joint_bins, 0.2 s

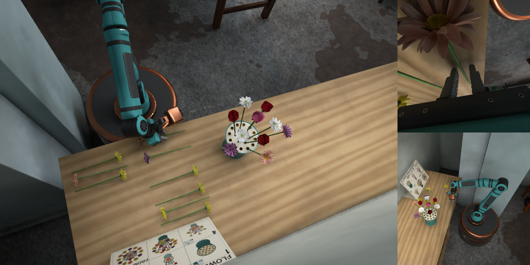R joints 17 -18 135 33 70 -110, 440 4 819, 10 51 -85, -98 19 0, 23. Base. Camera 832 -184 1968, -26 28 -92, 51 85 11

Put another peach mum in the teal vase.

128 128 128 128 128 128 16 128 128 128
